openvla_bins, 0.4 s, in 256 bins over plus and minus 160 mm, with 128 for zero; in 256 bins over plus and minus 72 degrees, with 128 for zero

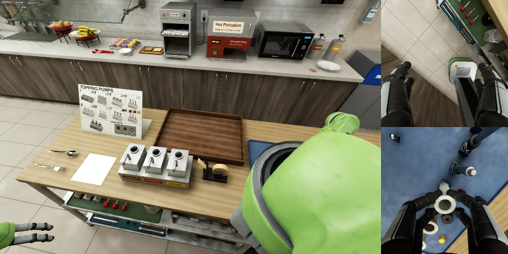R 560 165 797, 0 71 71, -34 -67 66, 7, tips 19 -11 145, 18 12 145, -18 13 145, -18 -12 145. L -512 368 501, 0 71 71, 82 -40 41, 126, tips 18 74 147, 18 -74 147, -18 -74 147, -18 74 147. Base. Head -35 45. Camera 804, 0 -71 -71

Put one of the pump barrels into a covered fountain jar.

128 110 111 128 128 128 0 128 126 130 128 132 130 128 132 130 128 125 130 128 128 128 128 128 128 255 128 128 128 128 128 128 128 128 128 128 128 128 128 128 128 128 128
